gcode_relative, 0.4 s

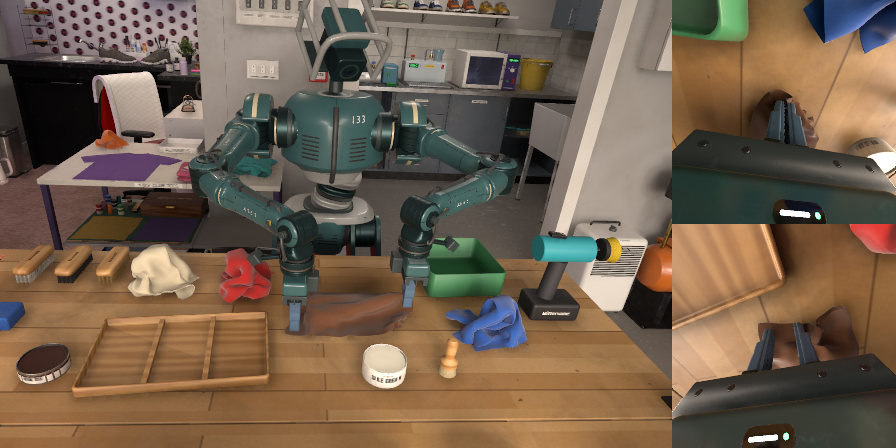R 569 -81 14, 0 0 -100, -100 0 0, 29. L 516 160 33, -1 0 -100, 100 0 -1, 3. Base. Camera 1350 -55 604, -90 5 -43, 3 100 6

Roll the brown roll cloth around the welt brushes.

T1 G91 G1 X-2.7 Y0.2 Z0.1 A0.2 B0.1 C0.1 S24.3
T2 G91 G1 X0.0 Y0.0 Z0.0 A0.0 B0.0 C0.0 S0.0
